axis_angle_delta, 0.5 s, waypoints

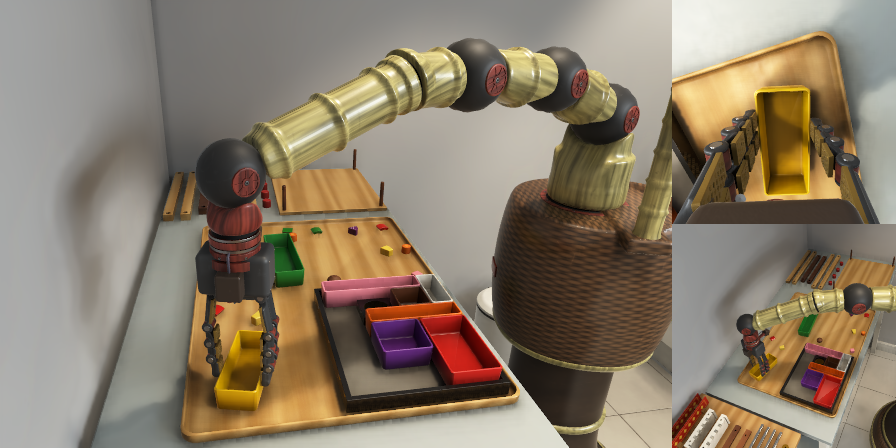R 630 597 911, 0 -1 -100, 100 9 0, 57. Base. Camera 422 1164 1379, 13 -91 -39, -99 -15 3

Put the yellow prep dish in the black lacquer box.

position: -0.7 -0.1 4.8; rotation: -0.05 0.08 -1.00 1.5; gripper: 5.1
base: 0.0 0.0 0.0
